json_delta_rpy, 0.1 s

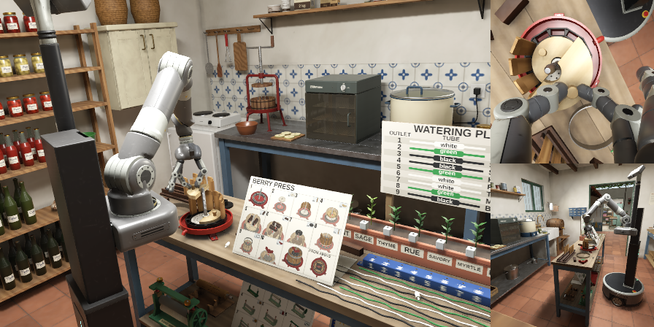R 429 354 200, -7 -22 -97, -95 32 0, 10, tips 0 -18 175, 30 95 176, 0 16 177, -30 103 174. Base. Camera -309 -1169 799, 53 79 -30, 82 -57 -8

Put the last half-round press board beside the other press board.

{"arm": {"position": {"x": 0.4, "y": -0.7, "z": -10.6}, "rotation": {"roll": 0.0, "pitch": 0.7, "yaw": 0.1}, "grip": 0.00}}
